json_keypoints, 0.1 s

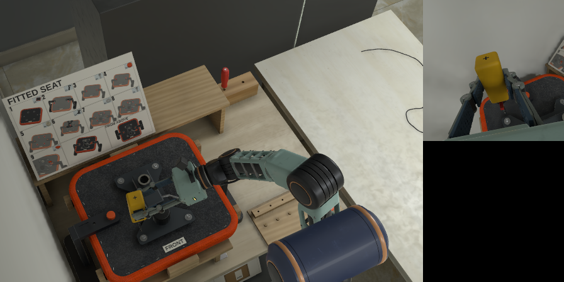R 413 340 458, 18 92 -34, 98 -19 0, 41. Base. Camera -265 526 1865, 46 -27 -84, -47 -88 3
{"arm": {"points": [392.0, 229.2, 499.3, 383.3, 345.6, 458.0, 443.3, 334.0, 457.9]}, "base": [0.0, 0.0, 0.000]}

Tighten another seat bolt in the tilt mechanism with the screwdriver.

{"arm": {"points": [390.9, 229.8, 494.3, 388.0, 345.0, 453.0, 435.1, 336.1, 452.8]}}
